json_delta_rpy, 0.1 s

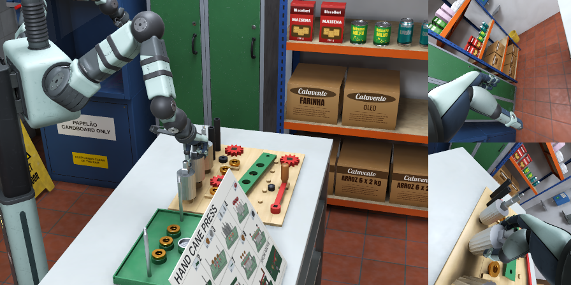R 374 -394 103, 0 0 -100, 92 40 0, 46, tips 13 11 105, 20 69 105, 4 69 105, -8 35 48. L 490 274 247, 0 0 -100, -100 0 0, 81, tips 13 10 103, 18 -89 104, 3 -89 105, -11 -90 102. Base. Camera -357 -1832 1013, 43 77 -47, 87 -50 -3

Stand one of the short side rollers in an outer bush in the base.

{"right": {"position": {"x": -0.2, "y": 0.3, "z": -0.1}, "grip": 0.38}}
